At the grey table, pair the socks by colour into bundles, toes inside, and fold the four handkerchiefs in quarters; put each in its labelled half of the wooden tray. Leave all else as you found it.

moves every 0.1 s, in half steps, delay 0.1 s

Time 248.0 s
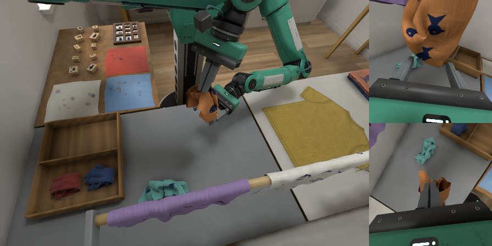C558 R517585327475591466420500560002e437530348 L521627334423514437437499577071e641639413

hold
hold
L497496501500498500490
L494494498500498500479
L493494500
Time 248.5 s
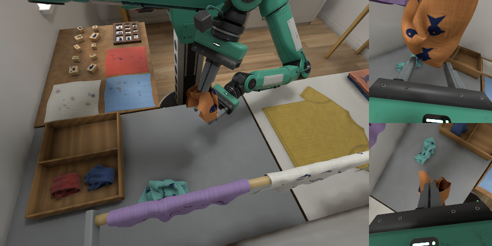C558 R517585327475591466420500560002e437530348 L520627334424514437436499577052e641640413

hold
L499498502
L499498502499500502488
hold
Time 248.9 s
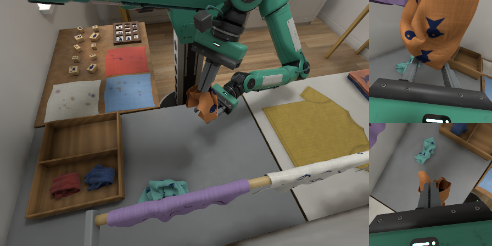C558 R517585327475591466420500560002e437530348 L520626334424514437436499577040e640640413

hold
L501498503498500499490
L501498503498500499490
L499496502500500500495
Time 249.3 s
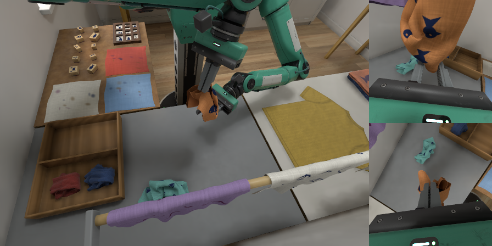C558 R517585327475591466420500560002e437530348 L520626334424514436436500577028e640640413

hold
hold
hold
L501500503500500500490
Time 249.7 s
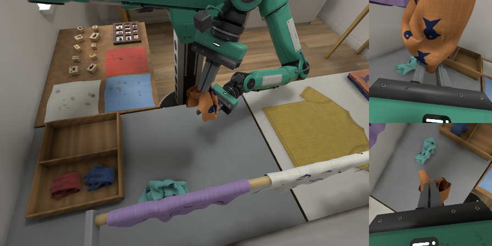C558 R517585327475591466420500560002e437530348 L519626334424514436436500577023e640640413

L501498503500500500490
L501498503500500500495
hold
hold
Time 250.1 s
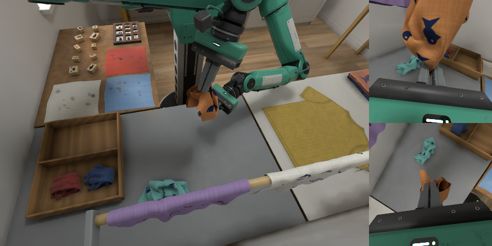C558 R517585327475591466420500560002e437530348 L519626334424514436436499577005e640640413

hold
L499498502500500500495
hold
hold
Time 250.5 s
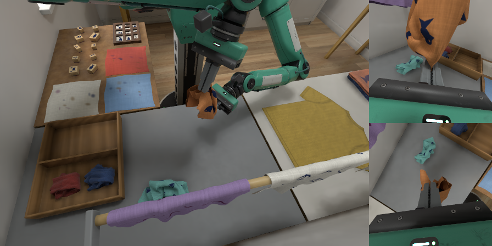C558 R517585327475591466420500560002e437530348 L519626334424514437436499577002e640640413

hold
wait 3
R498502503501506498500e502496501 L524496507507500490500
R496506502505514496500e501488506 L547494513515498481500
R496506502506516495500e500486507 L554494513518498478500
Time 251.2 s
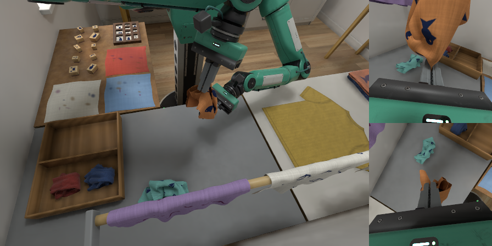C558 R516586327474591467421500561002e437530349 L521626334425517437436500577002e642638412

R496506502503516495500 L551494511518498478500
R495508504503518495500 L548492511518498478500
R495512504506518495500 L545490512519498476500
R498512503506518495500 L543488508520498478500
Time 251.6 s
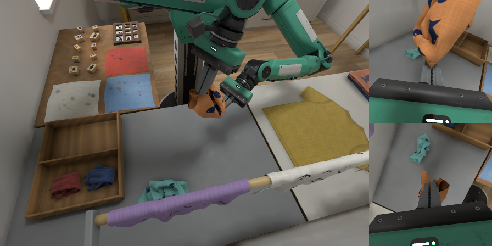C558 R516587327474593473428500569002e437529349 L532625336430535438434500575002e653622409

R498512503503520495500 L540484508521498476500
R497514505503520495500 L540480508521498476500
R497516505505520493500 L538476509521498476500
R497518505503522492500 L534472507523498474500
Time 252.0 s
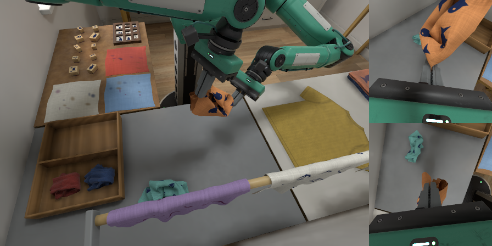C558 R515591328474595482441499580002e436531348 L543621338440559446432499574002e659606404

R497518505503524492500e497508498 L533470505524498473500
R497518505503524492500 L530472506523498474500
R499518504502524494500 L530472506521498476500
R499520504502524494500 L527472504523498474500
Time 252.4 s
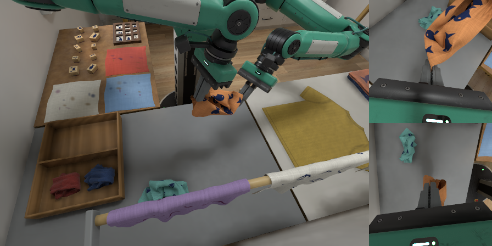C558 R515595328477597489456500590002e435533348 L550616340454578457431500572002e659592398

R501520506502526494500 L524474504523498474500
R498520506502528494500 L521474505523498477500
R499522504502528494500 L521474505523496477500
R501522506502528494500 L518474505523496474500
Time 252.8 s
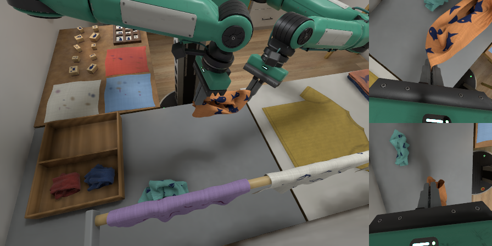C558 R515600329479598494472500596002e434536347 L556611340468590470430500572002e655580391

R501522506501528496500 L515476506520498478500
R499512504499518497500 L509484504513500487500
L503494502
R502498504
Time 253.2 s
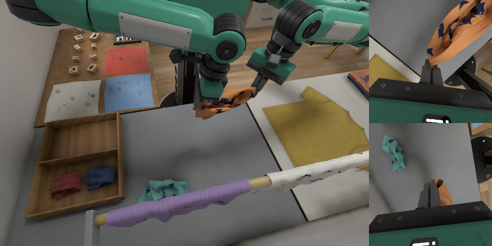C558 R515605329482598499494500600002e433538346 L560605341485598486429499570002e650572386

L501498503
hold
hold
R496498502 L503498502
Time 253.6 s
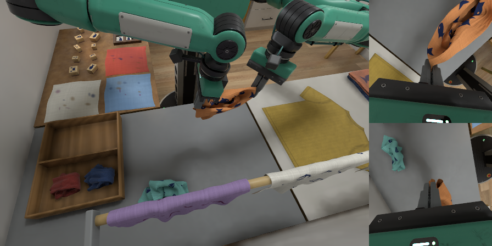C558 R515605330482598499494500600002e433538346 L560605341485598486429499570002e650572386

R494498501 L507498505
R493498500 L507498505
R492498502 L507498505
R492498502 L507498505
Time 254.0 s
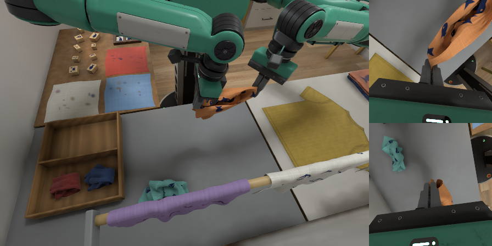C558 R514605329482598499494500600002e432539347 L561605341485598486429499570002e651572387

R493498500e498494503 L505498503
R493498500e498494503 L506500502
R493498503e497502501 L508500503
R496498502 L505498503
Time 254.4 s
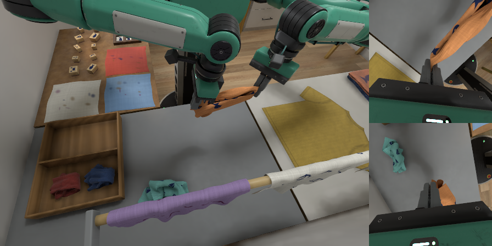C558 R512605329482598499493500600002e431538348 L562605341485598486429499570002e652573388

hold
R499498502
hold
hold
